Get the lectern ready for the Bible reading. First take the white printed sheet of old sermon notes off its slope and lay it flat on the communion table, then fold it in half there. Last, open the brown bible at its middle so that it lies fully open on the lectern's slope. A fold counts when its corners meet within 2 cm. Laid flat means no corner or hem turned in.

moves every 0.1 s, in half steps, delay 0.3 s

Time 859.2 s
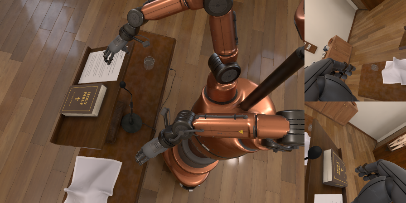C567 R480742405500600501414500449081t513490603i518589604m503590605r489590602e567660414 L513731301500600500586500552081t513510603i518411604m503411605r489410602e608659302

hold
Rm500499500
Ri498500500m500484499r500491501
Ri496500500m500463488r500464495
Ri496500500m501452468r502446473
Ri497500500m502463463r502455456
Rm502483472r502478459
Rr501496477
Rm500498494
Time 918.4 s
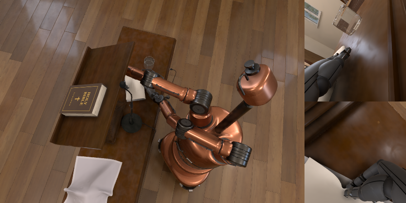C567 R486921452571563469435576505000t511533606i515543605m505536558r491534552e521838426 L526932447480596518544525414025t547413562i522380582m504371585r485378581e571854356

L498450494
L501452484
L502468450
L504486419m501500500
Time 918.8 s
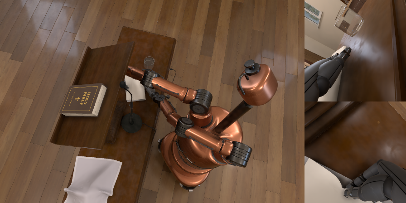C567 R486921452571563469435576505000t511533606i515542605m505535558r491534552e521838426 L525928447479596518544526414025t547413562i522379581m503371586r485378582e571850357

L503498405e461490396
L505510411
L505532444
L501548479
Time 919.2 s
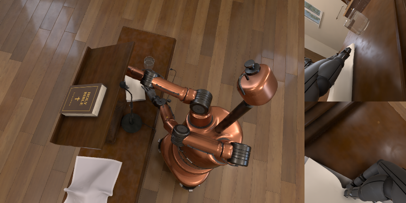C567 R486921452571563469435576505000t511533606i515542605m506535558r491534552e521838426 L526923434479596518544526414025t547413562i522379581m503371586r485379582e563843344

L500542497
L500530500
L500522500
L500522500m500501501
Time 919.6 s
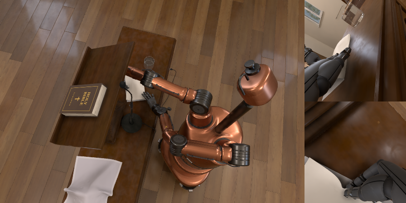C567 R486921452571563469435576505000t511533606i515542605m505536558r491534552e521838426 L527930424479596518544526414025t547413562i522379581m504371586r485379582e560848331

hold
Lm500504505
Lm500505506
L500508500i500503503m500505507
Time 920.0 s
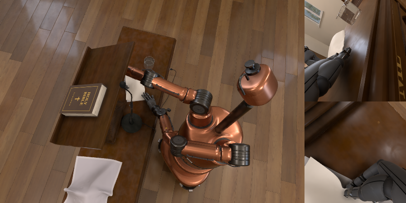C567 R486921452571563469435576505000t511534606i514543605m506536558r491534552e521838426 L526934424478596519544527414027t547413562i522378579m504368582r485378581e562853331

Lm500506507
Li500504504m500507508
Li500503504r500501502
Lm500508509
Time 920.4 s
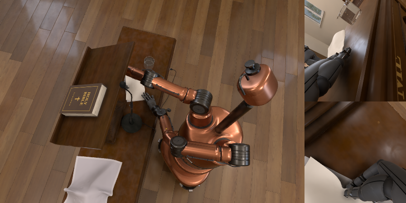C567 R486921452571563469435576505000t511534606i514543605m506536558r491534552e521838426 L526934424479596520545528415027t547413562i522378579m504368582r485378581e562854330

hold
Li500504505m500509510r500502502
R503502500500500500500t501505498i500498499r500500501 Lm500510510
R502500499500500503500t501501499i499502500m500500502r500500502 Li500505505m500510511
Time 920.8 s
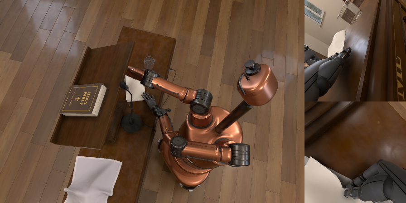C567 R486921452571563469435576505000t511533606i514543605m506536558r491534552e521838426 L526934424479596520545528415027t547413562i522378579m504368582r485377581e562855330

R500498500500500503500t501496499i499507500r500500503 Li500504505m500510511r500501501
R498496501500500503500t501500498i499505500m500500502 Li500504505m500511511r500501501
R497494500500500507500t502494498i499511499m500501503 Li500505505m500511511
R497494500502500509500t501496500i499507500e493476488 Lm500512512
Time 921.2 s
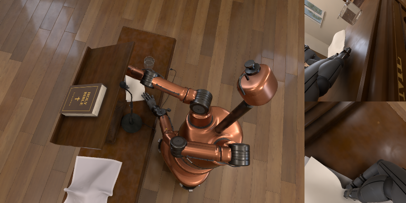C567 R486921452570564469434575505000t511532606i514542605m505536559r491534553e521836426 L526933424479596520545528415026t547413562i523379580m504369583r485378582e562855330

R496494501502500509500t500493500i499508500 Li500505505
R493496500500500510500t500493501i499509501 Li500504504m500512512
R487492502501500514500i499509501
R481484502500500520500t500495500i499511501 Li500504505m500513513
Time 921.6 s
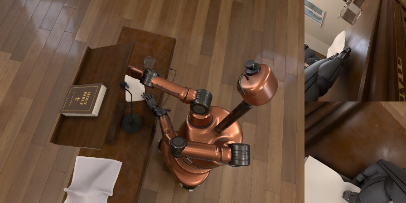C567 R485920452567568470430571505003t513528604i513550604m506536562r491534555e520832425 L526933424479596521545528415026t547413562i523379581m504370584r485379582e562855330

R488468501503500523500
R501452502503502523500t500497500i500502500 Lr500501500
R514442502501500522500t500498500i500498500 Li499504504m499514514r500500499
R525442506500500520500t500501500i500498500 Li499503503
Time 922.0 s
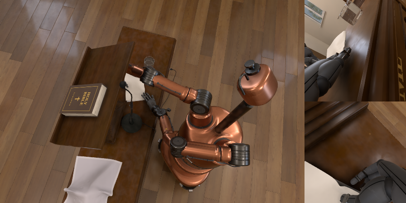C567 R482918453558576470422562505014t513521605i512560606m506537562r491534555e520826424 L526933424479596521545528415026t547413562i523379581m504370584r485379582e562855330

R544448524501500522500t500501500i500497500 Lr500499500
R563456543501500524500t500503500i500495500 Li499504504m499515514r500500501
R574468557501500524500t500503499i500496499m500500499r500500499 Lr500500501
R578480563501500522500t500505500i500495500m499500500r501500500
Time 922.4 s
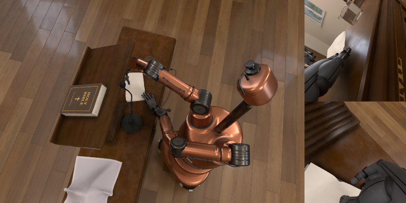C567 R486906454544585471413548507016t513520605i512560606m506537562r491534555e525808425 L526933424479596521545528415026t547413562i523379581m504370584r485379582e562855330

R580486565501500522500t500503499i500497499m500500499 Li500504504
R572486561501500522500m500500499r500500499
R546492540501500514500i500498500m500500501r500500501
R515498513t500501500i500498500m500500499r500500499 Lr500500499
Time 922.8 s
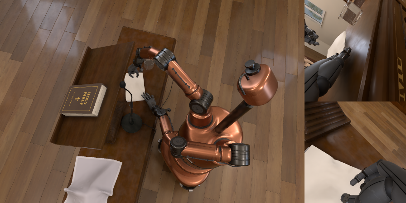C567 R502900466529592472405532507009t513524604i512556605m505537562r492534555e538795435 L527933424479596521545528416025t547413562i522380581m504370585r485378582e562855330

Rr500500499 Li500504505
Rt500501501i500499500m500500501r500500501
Ri500498500m500500501r500500501 Li500504504m499515514
Ri500500501
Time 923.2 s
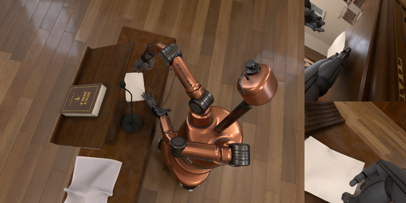C567 R509898473520594473403523507007t513525604i513553605m505536561r492534555e546792442 L526933424479596521545528416025t547413562i522380581m504370585r485379582e562855330

Rt500502500i500498500r500500499 Lm500516514
R501502502t499500500i500501500r500500501
Rr500500501 Li499504504
Rt500499500i500501500r500500501 Lm499516514
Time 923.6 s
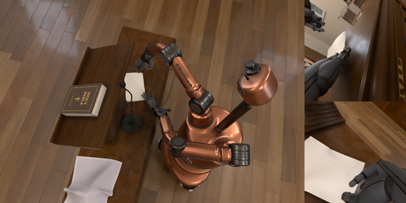C567 R509898473521594473403523507006t513526605i513552606m505536562r492534555e546792442 L526933424479596521545528416025t547413562i523380582m504370585r485378581e562855330

Lm499517514
hold
L500512497i500503504m500517515
Lm500516514
R504510495
R517542477500496500500 Lm500517515
R529568463500492500500e491528512 Li500503503
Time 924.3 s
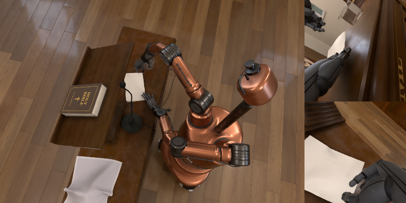C567 R510899473521594473403523507006t513526604i513552605m505536562r492534556e546793442 L526933425479596521545528415025t547413562i522380582m503371585r485378581e562855330

R527570467500494500500e491534514 Lm500517516
R517562477500496500500 Lm500518516
R507552490
R502542499
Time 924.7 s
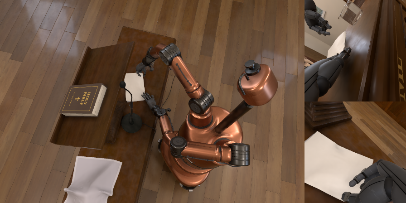C567 R513907468521594473403523505006t513526604i513552605m505536562r492534556e545796444 L526933424479596521545528416025t547413562i522380582m503371585r485378581e562855330

R498528501
R500518500
R500514500
R500506500 Li499502502
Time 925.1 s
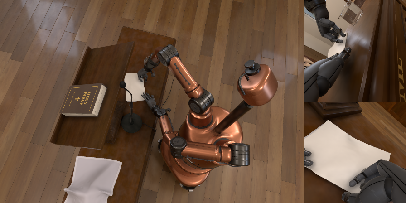C567 R516918465522594473403523503006t513526604i513552605m505536562r492534556e544803447 L526933424479596521546529416025t547413562i523380582m504371585r485378581e562855329

R500482500
R497462512i499502501
R491466544
R490486563
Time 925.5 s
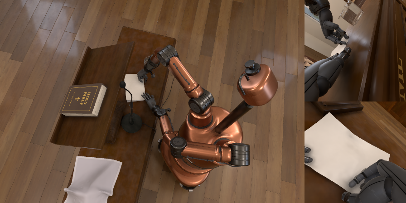C567 R516921465521594474403523503005t513526604i513551605m505536562r492534556e544805448 L526933424479595521546529416025t547413562i523380582m504371585r485378581e562855330

R494516545 Lm500519516
R496530518 Li500501502
R498528504
R498520501
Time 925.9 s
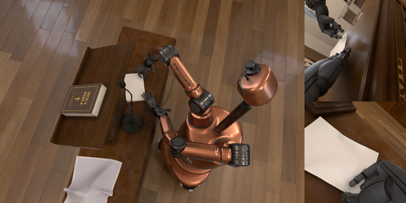C567 R514915473522594474403523503006t513526604i513553606m505536562r492534556e544804448 L527933424479596521546529416025t547413562i522380582m503371585r485378581e562855330

R498514501 Li500501501
R500506500
R503486500i500501500 Li500502502
R502462499i500502500 Li501501500
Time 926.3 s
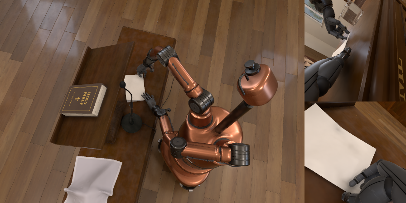C567 R514920476522594473403523503006t513526604i513553606m505536562r492534556e544810450 L526933424479595521546529416025t547413562i522380582m504371585r485378581e562855329

R492438496499502498500 Lm500519516
R486426491499504498500 Lm500519516
R478418487500506500500
R478424487500506500500 Li500500499
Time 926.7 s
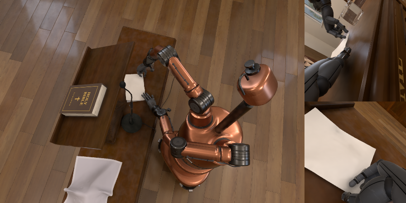C567 R514917476522594474403523503006t513526604i513552606m505537562r492534556e544807449 L526933424479595521546529416024t547413562i522380583m504371586r485378581e562855329

R487456492 Li500500499
Li500500498
Li501500498
Li501500497
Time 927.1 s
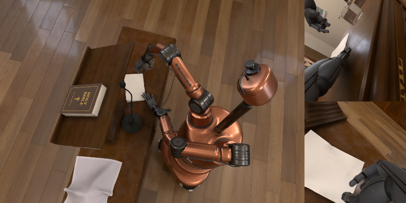C567 R510900473521594473403523507006t513526604i513553605m505537562r492534556e546794442 L526933424479595521546529416024t547413562i522380583m504371586r485378581e562855329

Li501499496
R486502501502498496500t500497500i500503500 Li501499496
R452510504508488487500 Li500500498
R424516505513480480500t500494500i500506500 Li500499500
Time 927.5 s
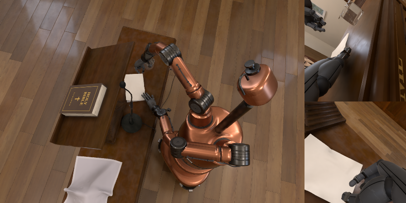C567 R510899473521594472403524507006t513526604i513553605m505537562r492534556e546793442 L526933424479595521546529416025t547413562i523380582m504371585r485378581e562855329

R414518505513478478500 Li499498500
R418520505513478478500t500494500i500505500 Lm500520516
R422526504513480478500 Li499502503
R429532499511484479500 Li500502503
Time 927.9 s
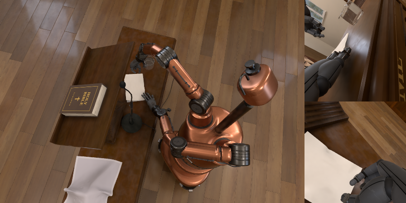C567 R501900474531593479405532501011t513523604i513556605m505537562r492534556e539798439 L527933424479595521546529416025t547413562i523379579m504371585r485378581e562855329

R441540492510490480500
R456544491507494482500
R471542495506498488500 Lm499520517
R485540497502500493500
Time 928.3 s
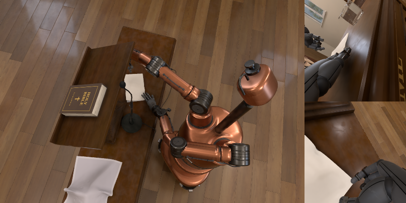C567 R485906475549587493413548491019t512517604i513561605m505537562r492534556e527816434 L526933424479595521546529416025t547413562i522379581m504371585r485378581e562855329

R494534499502500499500
R503528498 Li500499499
R514514499500500497500 Lm500521517
R522504499 Li500501500
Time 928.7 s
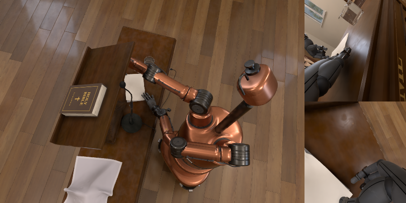C567 R479914473557582497418557491019t512517604i513561605m505537562r492534556e525835433 L526933424479596521546529416025t547413562i523379581m504371585r485378581e562855329

R525500496501500494500 Li500500499
R522498489500500493500 Li500501500m499521518
R519500478497502490500 Li500500501
R513500468498504487500
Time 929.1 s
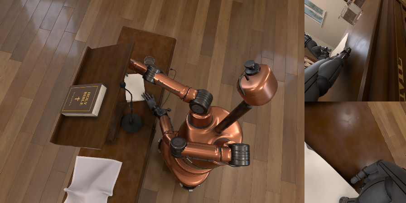C567 R481918473559581498419558491019t512517604i513561605m505537562r492534556e525834432 L526933424479596521546529416026t547413562i523378580m504371585r485378581e562855329

R509500463496504485500
R507500462496504485500t500501500 Lm500521517
R507500462495506486500e489502476 Li500499499
R505500461494506489500i499499500
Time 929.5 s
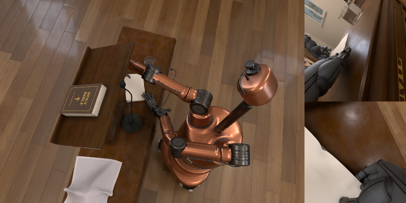C567 R486918468564576496424564492019t512517604i513561605m505537562r492534556e523830429 L527933424479595521546529416026t547413562i523379581m503371585r485378581e562855329

R503502460494506489500
R501502462493508488500t500503500i500497500r500500499
R504502462493508488500t500501500i500499500
R503500468494506489500
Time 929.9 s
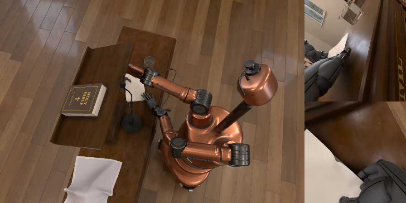C567 R487917460571570490430571492018t513518604i513561605m505537562r492534556e520830424 L527933424479595521546529416026t547413562i523378580m504371585r485378581e562855329

R501500482 Lm499521517
hold
hold
hold
